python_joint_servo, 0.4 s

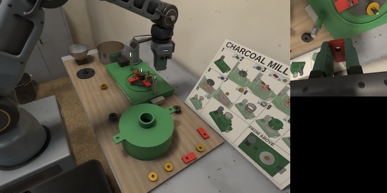R joints -5 34 83 0 63 21, 580 44 170, 0 -1 -100, 28 96 -1, 22. Torso joints 474. Base. Camera 243 -420 521, 37 64 -67, 87 -50 1
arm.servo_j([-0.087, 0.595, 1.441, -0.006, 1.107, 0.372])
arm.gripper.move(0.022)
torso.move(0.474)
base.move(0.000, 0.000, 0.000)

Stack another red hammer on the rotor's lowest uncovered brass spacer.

arm.servo_j([-0.228, 0.675, 1.390, 0.001, 1.081, 0.221])
arm.gripper.move(0.000)
